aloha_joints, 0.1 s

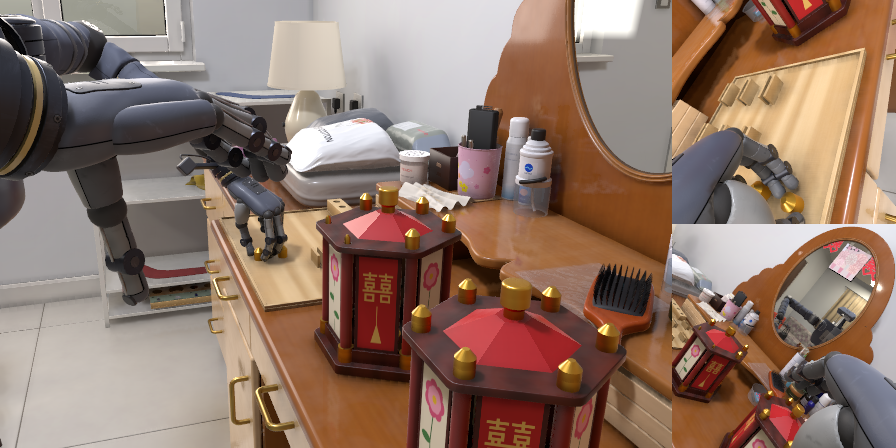R joints 77 109 -70 123 146 -42 -54, 401 -330 322, 34 37 -86, 58 64 50, 96, tips 15 -12 123, 21 106 124, 4 106 125, -13 107 122, -28 104 102. L joints 91 91 -123 114 81 -23 -8, 411 382 23, 0 0 -100, -86 52 0, 20, tips 15 -29 124, 24 -64 125, 6 -64 125, -10 -40 66, -21 -39 59. Torso joints 650. Base. Camera 464 -749 462, 7 94 -32, 100 -7 1
[1.582, 1.585, -2.153, 1.996, 1.406, -0.409, -0.137, 0.21, 0.015, -0.029, 0.124, 0.024, -0.064, 0.125, 0.006, -0.064, 0.125, -0.010, -0.040, 0.066, -0.021, -0.039, 0.059, 1.346, 1.906, -1.217, 2.155, 2.549, -0.732, -0.935, 1.00, 0.015, -0.012, 0.123, 0.021, 0.106, 0.124, 0.004, 0.106, 0.125, -0.013, 0.107, 0.122, -0.028, 0.104, 0.102, 0.650, 0.000, 0.000, 0.000]

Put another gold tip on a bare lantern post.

[1.583, 1.586, -2.153, 1.996, 1.406, -0.409, -0.137, 0.14, 0.015, -0.032, 0.124, 0.024, -0.059, 0.125, 0.006, -0.059, 0.125, -0.010, -0.040, 0.066, -0.021, -0.039, 0.059, 1.346, 1.906, -1.217, 2.155, 2.549, -0.732, -0.935, 1.00, 0.015, -0.012, 0.123, 0.021, 0.106, 0.124, 0.004, 0.106, 0.125, -0.013, 0.107, 0.122, -0.028, 0.104, 0.102, 0.650, 0.000, 0.000, 0.000]
